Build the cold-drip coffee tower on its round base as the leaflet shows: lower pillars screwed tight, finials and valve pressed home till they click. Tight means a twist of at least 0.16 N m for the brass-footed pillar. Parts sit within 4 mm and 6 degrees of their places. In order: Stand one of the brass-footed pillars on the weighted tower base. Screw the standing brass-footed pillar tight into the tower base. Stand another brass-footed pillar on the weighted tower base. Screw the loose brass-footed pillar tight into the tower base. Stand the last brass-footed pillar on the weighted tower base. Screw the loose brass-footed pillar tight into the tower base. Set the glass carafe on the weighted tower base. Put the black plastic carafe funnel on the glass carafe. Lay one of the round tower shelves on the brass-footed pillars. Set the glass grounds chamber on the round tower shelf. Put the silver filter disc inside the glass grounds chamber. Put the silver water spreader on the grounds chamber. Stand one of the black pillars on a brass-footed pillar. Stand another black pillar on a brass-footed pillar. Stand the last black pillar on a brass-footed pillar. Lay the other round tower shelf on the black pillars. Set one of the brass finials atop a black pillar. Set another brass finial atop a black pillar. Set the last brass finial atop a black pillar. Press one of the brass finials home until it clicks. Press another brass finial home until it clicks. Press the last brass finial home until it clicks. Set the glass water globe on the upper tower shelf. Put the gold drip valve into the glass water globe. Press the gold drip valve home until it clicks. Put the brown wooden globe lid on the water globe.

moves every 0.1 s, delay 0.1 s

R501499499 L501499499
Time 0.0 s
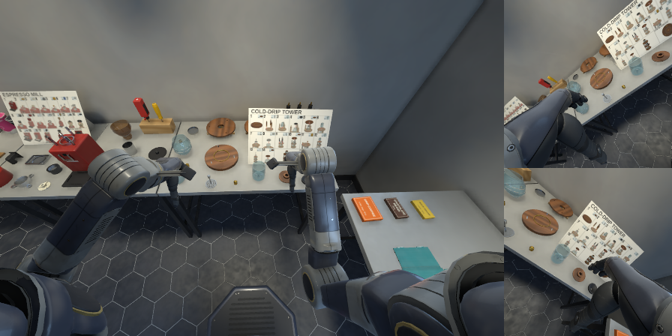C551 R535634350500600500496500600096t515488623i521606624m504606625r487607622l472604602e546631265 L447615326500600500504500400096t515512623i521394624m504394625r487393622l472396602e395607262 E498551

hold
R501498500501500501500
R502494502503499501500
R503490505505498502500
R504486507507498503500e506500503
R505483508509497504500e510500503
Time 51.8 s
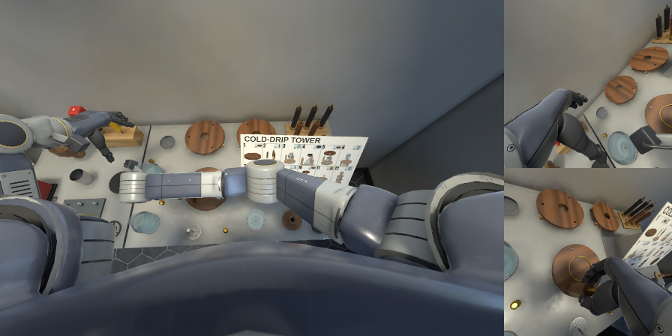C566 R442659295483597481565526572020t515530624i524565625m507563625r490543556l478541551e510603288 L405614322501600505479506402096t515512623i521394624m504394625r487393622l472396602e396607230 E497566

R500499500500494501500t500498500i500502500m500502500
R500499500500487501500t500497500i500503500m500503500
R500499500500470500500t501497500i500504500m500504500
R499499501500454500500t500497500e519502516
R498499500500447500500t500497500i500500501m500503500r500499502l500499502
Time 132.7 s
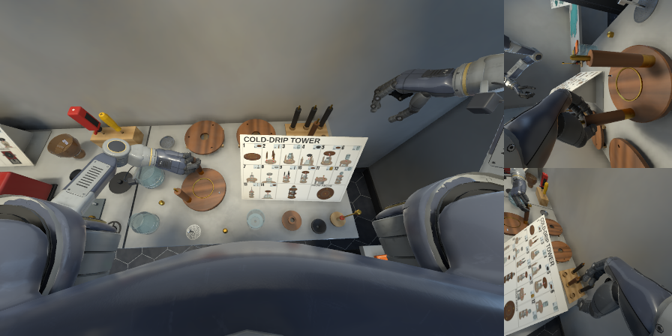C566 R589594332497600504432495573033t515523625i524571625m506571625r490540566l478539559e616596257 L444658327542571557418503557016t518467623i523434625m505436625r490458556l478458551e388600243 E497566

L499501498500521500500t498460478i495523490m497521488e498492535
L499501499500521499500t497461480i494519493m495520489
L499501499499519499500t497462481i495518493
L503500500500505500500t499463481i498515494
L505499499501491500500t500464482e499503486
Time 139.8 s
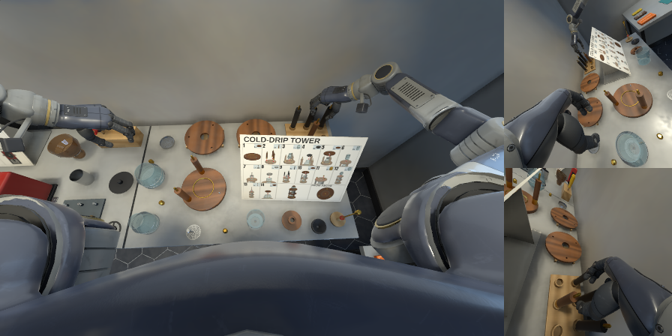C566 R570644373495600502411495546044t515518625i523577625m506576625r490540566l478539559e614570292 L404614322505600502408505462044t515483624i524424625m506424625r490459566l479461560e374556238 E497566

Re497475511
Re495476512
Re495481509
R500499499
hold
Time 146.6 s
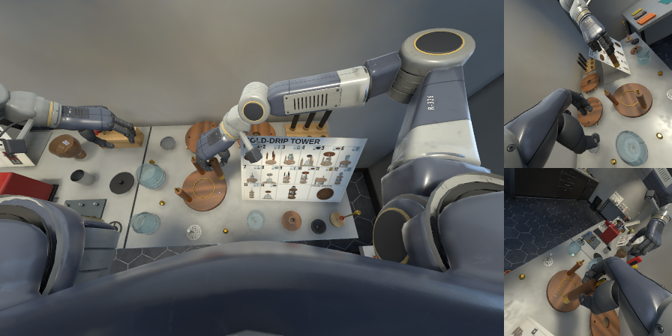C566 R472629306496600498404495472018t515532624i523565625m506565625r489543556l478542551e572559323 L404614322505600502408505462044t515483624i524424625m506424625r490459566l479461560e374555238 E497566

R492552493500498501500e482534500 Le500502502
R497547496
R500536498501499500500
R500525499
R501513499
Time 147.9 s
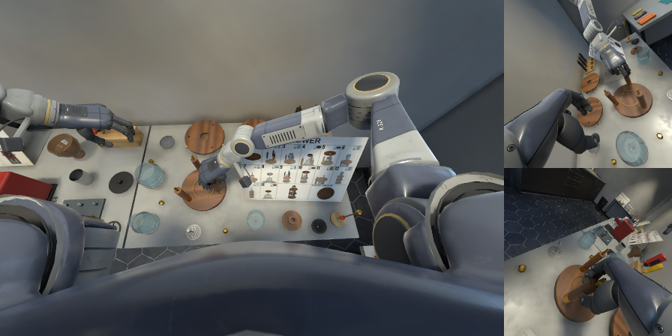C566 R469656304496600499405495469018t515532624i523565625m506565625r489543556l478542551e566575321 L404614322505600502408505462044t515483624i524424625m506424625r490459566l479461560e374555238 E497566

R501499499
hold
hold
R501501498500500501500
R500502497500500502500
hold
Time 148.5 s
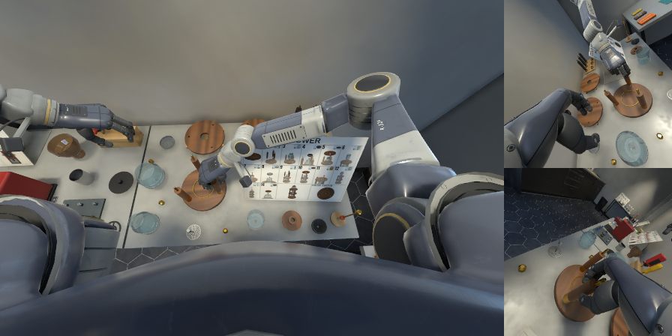C566 R469656304495600498405494469018t515532624i523565625m506565625r489543556l478542551e566576321 L404614322505600502408505462044t515483624i524424625m506424625r490459566l479461560e374555238 E497566

R501501499500500501500
R501503499
R501504499
R501504499
R501505499
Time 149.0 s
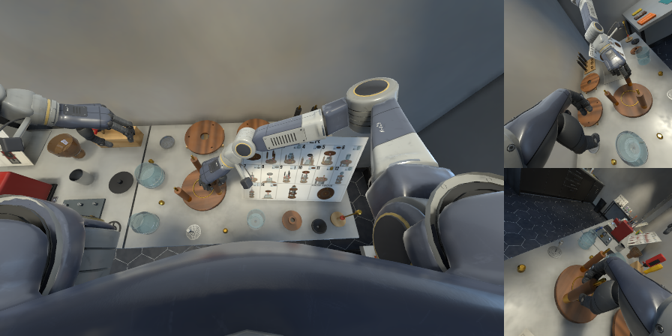C566 R469658304493600498405493469018t515532624i523565625m506565625r489543556l478542551e566578320 L404614322505600502408505462044t515483624i524424625m506424625r490459566l479461560e374555238 E497566

R501506498
R501507498e497503499
R501504499
hold
hold
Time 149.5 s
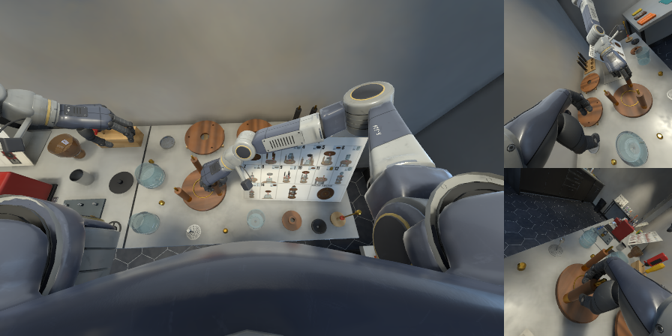C566 R468661304493600498405493469018t515532624i523564625m506564625r489543556l478542551e566579320 L404614322505600502408505462044t515483624i524424625m506424625r490459566l479461560e374555238 E497566

hold
R501502499500503500500
R501502499500507500500
R501501499500511499500
R502501498500514499500e497492503
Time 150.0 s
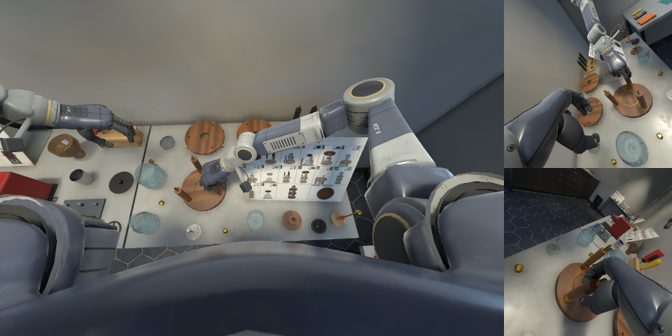C566 R468661304493600499403493478018t515532624i523564625m506565625r489543556l478542551e564575321 L404614322505600502408505462044t515483624i524424625m506424625r490459566l479461560e374555239 E497566

R502502497500517500500e512518492
R502502497500518501500e524544479
R502501498500519500500
R501501498500520500500
R501502498500526500500
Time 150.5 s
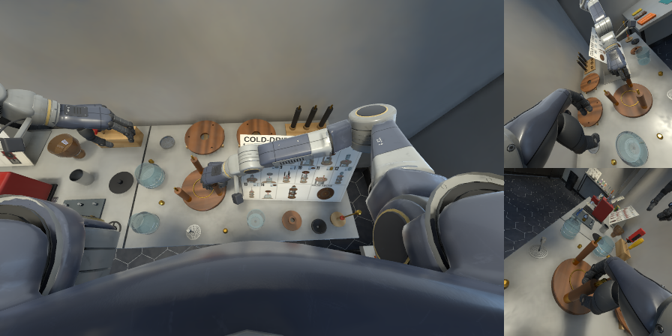C566 R468661303493600501401493511018t513532624i523564625m506565625r489543556l478542551e573593311 L404614322505600502408505462044t515483624i524424625m506424625r490459566l479461560e374555238 E497566

R501502498500534499500t504511497
R501501498500539499500
R501501498501539500500
R501501498501527500500
hold
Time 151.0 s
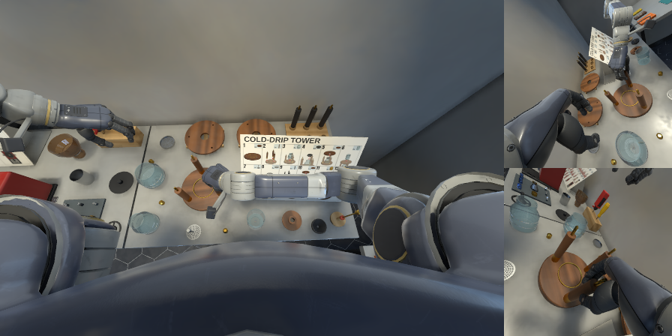C566 R468661303495600505425493566018t514532624i523565625m506565625r489543556l478542551e570618287 L404614322505600502408505462044t515483624i524424625m506424625r490459566l479461560e374555239 E497566

hold
Rt503509498i500496499
R501501499500498500500t501504499i500498499m500498499
R501501499500494500500t500499500i500501500m500501500
R502501499500488499500t500498500i500502500m500502500e507488517
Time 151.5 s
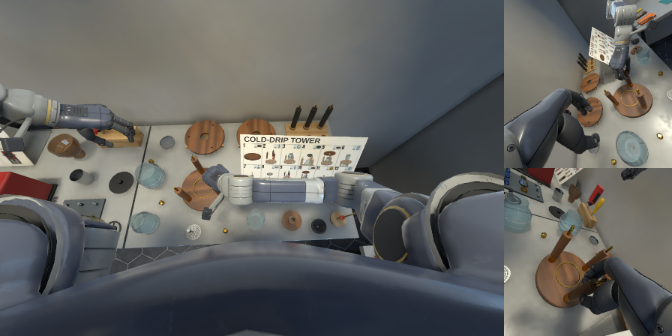C566 R468661303495600505423493564020t515531624i524565625m506565625r489543556l478542551e570618288 L404614322505600502408505462044t515483624i524424625m506424625r490459566l479461560e374555239 E497566

R501501499498477497500t499497500i500503500m500503500
R500499500497466495500t500496500i500504500m500504500
R500497500497461494500t500497500i500503500
R500497501498461493500t500496500i499500500m500501500r500499501l500499501
R499497500499460493500i500499500m500499500r500499502l500500503
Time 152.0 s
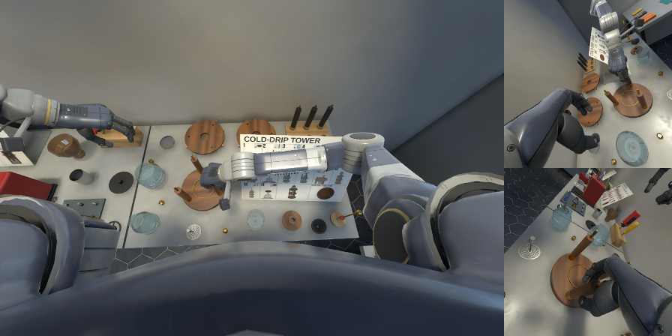C566 R468661303504600501401504509029t515527624i524569625m506570625r490543556l478541551e569596311 L404614322505600502408505462044t515483624i524424625m506424625r490459566l479461560e374555238 E497566

R499496500500459493500r500498506l500499504
R498495499502458493500i500501500r500499504
R498496497503456493500r501498504l501498505
R500497496504452493500r501498503l501498503
R501497496506446493500r500499503l501499503e457490502
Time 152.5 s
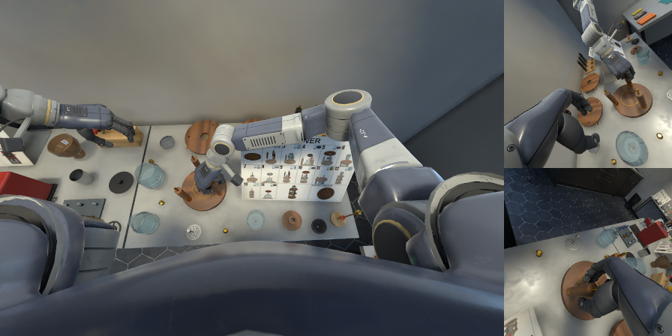C566 R468660303513598511420517442030t514525624i523569625m506569625r490540562l478540557e556583319 L404614322505600502408505462044t515483624i524424625m506424625r490459566l479461560e374555238 E497566

R501497496506442495500r500500502e456488500
R502498497504441498500r500500502l500500502e462491497
R504499499501441500500r500500502
R504500500500441500500t501500500r500501501e470495493
R504500500500441500500r500501501e470492493
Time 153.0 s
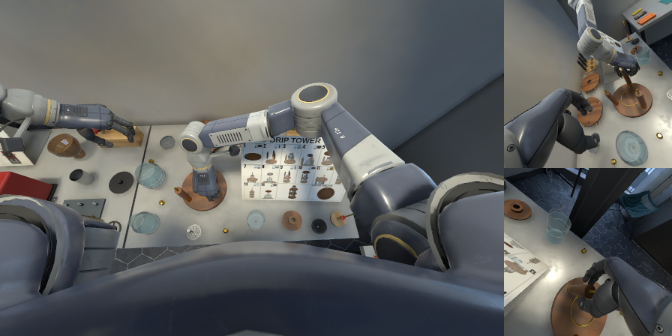C566 R468659303493597525525526407030t514525624i523569625m506569625r490539565l478539560e533578318 L405614322505600502408505462044t515483624i524424625m506424625r490459566l479461560e374555238 E497566

R503500501501441500500l501500500e474489494
R503500501501441500500
R502499501500442500500e482490495
R502499501500455500500
R502500500500478500500
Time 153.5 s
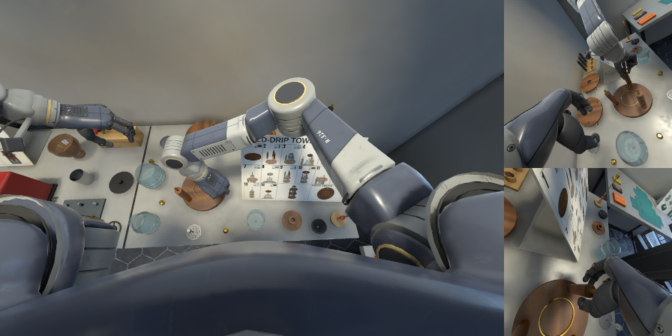C566 R468659303475596507593526473030t515525624i523569625m506569625r490540566l479539560e523573316 L405614322505600502408505462044t515483624i524424625m506424625r490459566l479461560e375555238 E497566

hold
hold
hold
R501499499t500505500i500496500m500495500
R501499499500501500500
R501499499500502500500t500505500
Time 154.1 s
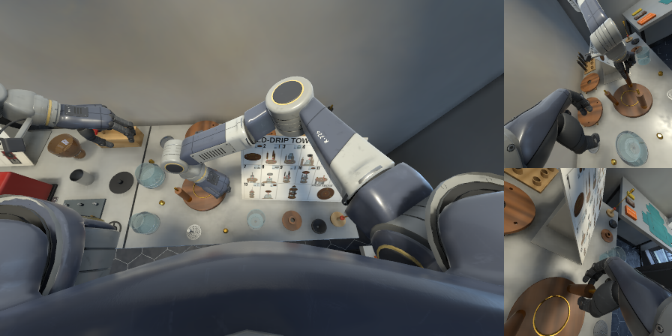C566 R468659303475597506594526477025t515527625i523567625m506566625r490540566l479539560e523573315 L405614322505600502408505462044t515483624i524424625m506424625r490459566l479461560e374555238 E497566

R502499499500503500500t500499500i500496500m500497500
R502499499500506500500t500503499i501500500m500499500
R501499499500512500500t501508498i500498500m500498499r500500498l500500498
R500499498501529500500t501513497i499497499m500496498r500500497l500500497e504504501
R500500497501547500500l501500497
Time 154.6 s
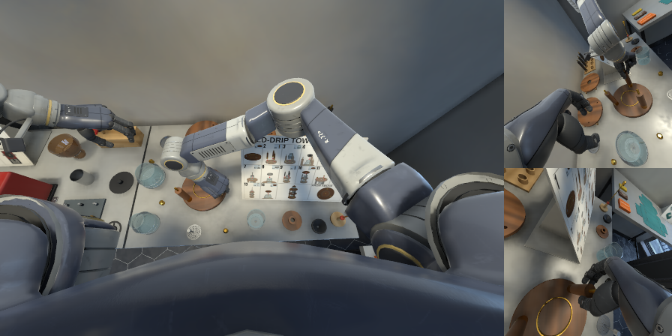C566 R468659303477597512586526456021t514529624i524565625m506563625r490540564l479539558e524574316 L405614322505600502408505462044t515483624i524424625m506424625r490459566l479461560e374555238 E497566

R500500497500555500500t502512497i499496499m500495498r500500497l501500497e517509504
R500500497500557501500r500500497
R500500498500557501500l500500497e525508506
R500499498500557501500r500500497
R499499499500557500500l500500498e528506505
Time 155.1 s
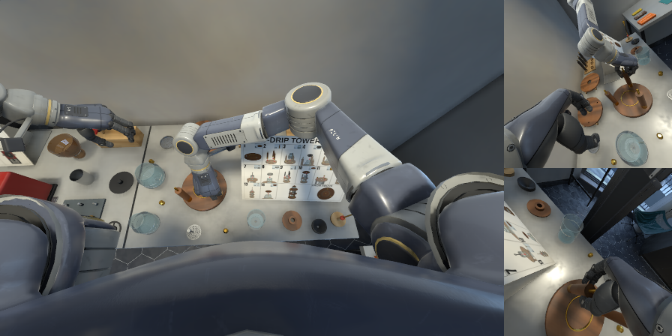C566 R468659303499596526504526404020t513529624i523564625m506564625r491540560l479539554e536579318 L405614322505600502408505462044t515483624i524424625m506424625r490459566l479461560e375555238 E497566

R499500499500557500500t504512497r499501497l500501498
R500500499501556501500e527501504
R500499500501554501500
R500499500500552501500r500501499l500501499e518494504
R501500500500549501500e516500501
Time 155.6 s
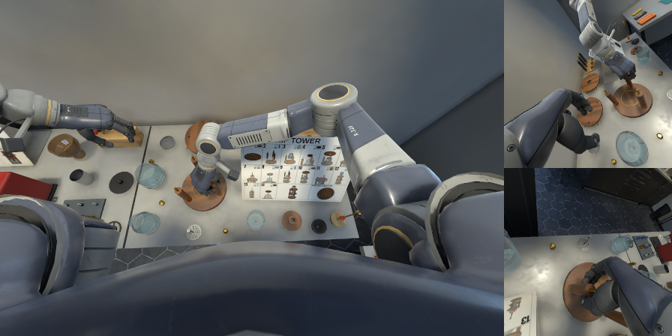C566 R468659303522596515420526447020t514529624i523564625m506564625r490541557l479540552e549579321 L405614322505600502408505462044t515483624i524424625m506424625r490459566l479461560e374555238 E497566

R501499500500547500500
R501499499500547500500t504511497m500494498r500501499l500501499
R501500499501548500500
R501500499501550500500
R502499499500551500500e497519492
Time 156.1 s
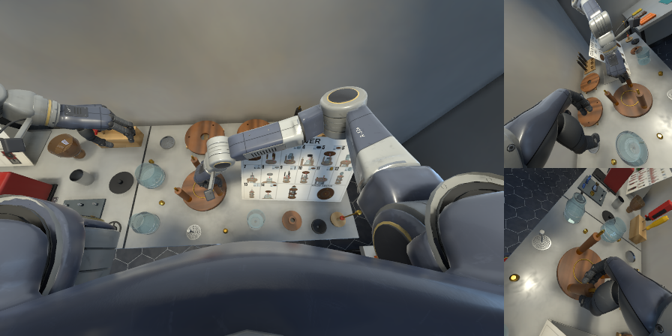C566 R468659304525596492408526530020t515530624i523565625m506564625r490542556l478542551e554584319 L404614322505600502408505462044t515483624i524424625m506424625r490459566l479461560e374555238 E497566

R502499499500553500500
R502499499501556500500e486522489
R502499499501557500500
R502499499500557500500e477520486
R502499499500557500500
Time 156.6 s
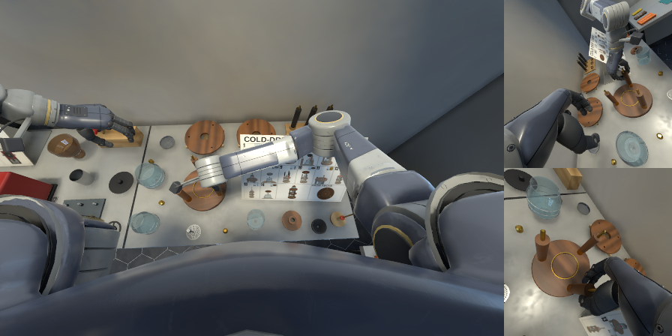C566 R468659304506596474479526594020t515530624i523565625m507564625r490542556l478542551e547596312 L404614322505600502408505462044t515483624i524424625m506424625r490459566l479461560e374555238 E497566

R502499499501556500500e475518483
R503499498500556500500
R502499498500554500500e477513483
R502499499500536499500
R501499499500514499500
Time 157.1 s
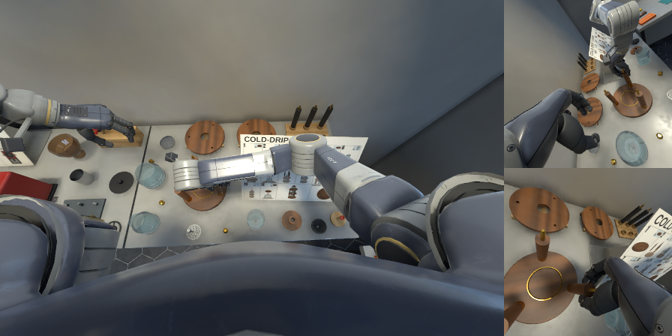C566 R469659304483597480563526573020t515529624i523565625m507564625r490542556l478542551e536604304 L404614322505600502408505462044t515483624i524424625m506424625r490459566l479461560e374555239 E497566

hold
hold
R501499500500499501500t501506499i500497499m500497499r500501500
R501499500500497501500t500501500i500499500m500499500r500501500
R501499500500494500500t500499500i500502500m500502500r500499500
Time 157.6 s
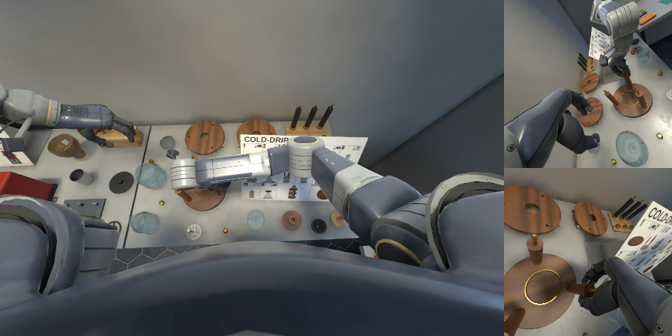C566 R468659304483597480564526573021t515529625i524565625m507564625r490543556l478542551e536604304 L404614322505600502408505462044t515483624i524424625m506424625r490459566l479461560e374555239 E497566

R500499500500487500500t500498500i500503500m500503500r500499500
R499499500500470500500t500497500i500504500m500505500e510491511
R499499500500453500500i500502500m500503500
R499499500500445500500i500501500m500502500r500500502l500499501e522483518
R499499499500443501500m500501500r500500504l500499504
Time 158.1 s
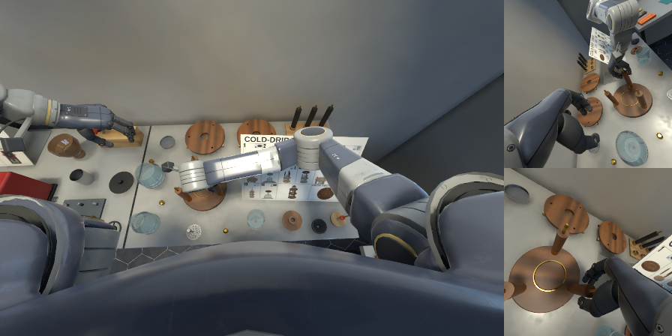C566 R468659304499597474507526596028t515525625i524568625m507568625r490542556l478541551e543598310 L405614322505600502408505462044t515483624i524424625m506424625r490459566l479461560e374555239 E497566

R499499498500443500500t500499500i500501500r500499503l500499503e523480516
R498500497500443500500r500499506l501499505
R498500497500443500500l500500503e517476514
R499499497499444500500r500500504l500500503
R500499497499447501500l500500502e507477511
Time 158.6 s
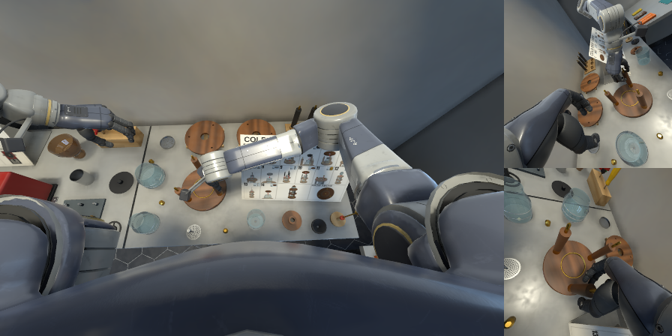C566 R468659303523596486419527552030t515525625i524569625m507569625r490540564l478540557e552587318 L404614322505600502408505462044t515483624i524424625m506424625r490459566l479461560e374555238 E497566

R500499497499449501500r500500502e501472512
R500499497500452501500l501499502
R500498497500454501500
R501499497499454500500
R501499497500453500500e488500499
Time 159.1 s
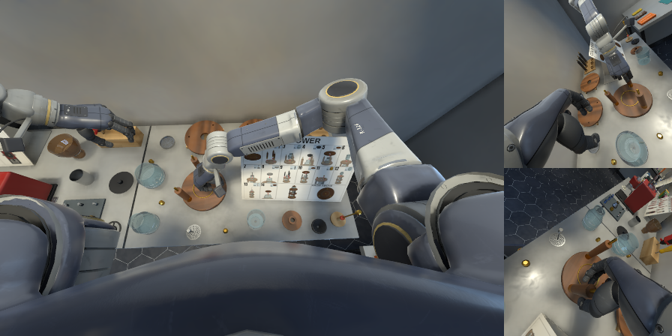C566 R468659303525596507406526476030t515525625i524569625m507569625r490540565l479539559e552578321 L404614322505600502408505462044t515483624i524424625m506424625r490459566l479461560e374555238 E497566

R502499497500452500500
R503499498500449500500
R503500497500446500500e476501497
R503500497500444500500
R503499499500443500500e470497495
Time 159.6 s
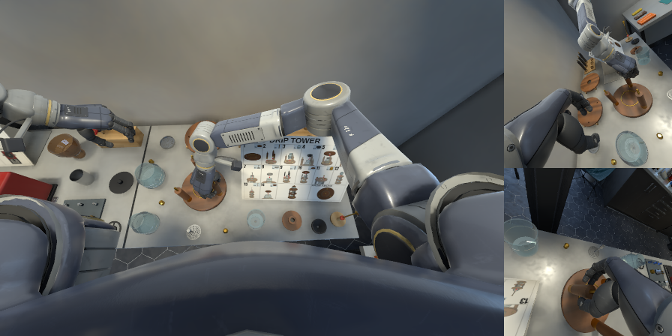C566 R468659303507596526475527407030t515525625i524569625m507569625r490540566l479539559e540579319 L404614322505600502408505462044t515483624i524424625m506424625r490459566l479461560e374555238 E497566

R504500499500442500500
R504500500500443500500e471493494
R503499501500443500500e473490494
R503499501500443500500
R503499501500443500500e481490495
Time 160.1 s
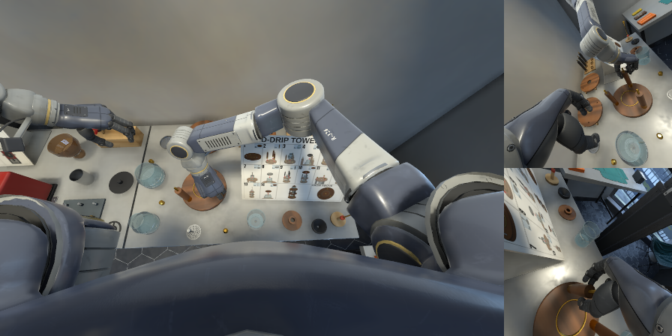C566 R469659303481597518570526434030t515524625i524569625m507569625r490540566l479539559e527575317 L405614322505600502408505462044t515483624i524424625m506424625r490459566l479461560e374555238 E497566

R502500501500445499500
R501500501500463499500
R501499500500485500500
hold
hold
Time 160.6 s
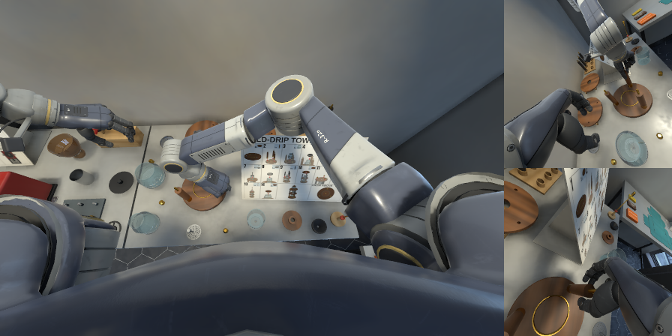C566 R469659303475597505595526481030t515524625i524569625m507569625r490540566l479539559e523572316 L405614322505600502408505462044t515483624i524424625m506424625r490459566l479461560e374555238 E497566

R501500499t500503500i500498500m500498500
R501500498500501500500t500506500i500496500m500496500
R501500498500502500500i500496500m500496500
R501500499500503500500t500501500i500495500m500496500
R502500499500506500500t500503499i500499500m499500500e499498500
R502500498501512500500t500507498i500499499m500499499r500500499l500500499
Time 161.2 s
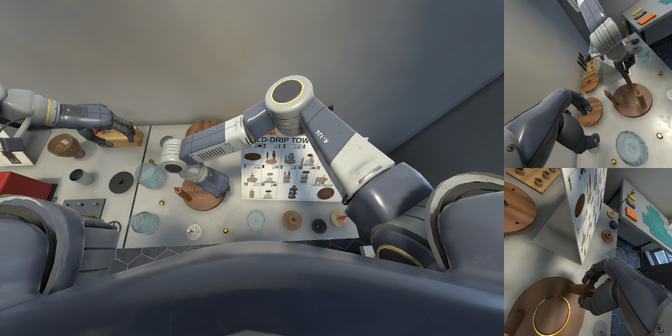C566 R469659303475597506594525477023t515527625i524565625m507564625r490540566l479539559e523572316 L405614322505600502408505462044t515483624i524424625m506424625r490459566l479461560e375555238 E497566

R501499498501530500500t501513497i499498499m500497499r500500497l500500497
R500499497500547501500i499497499m500497499l501500497e512510503
R500499497500556501500i499496499m500497499r500500497
R500500497500558500500t503511497i500495499m500496499r500500497l501501498e521509505
R500500498500557500500l500500498
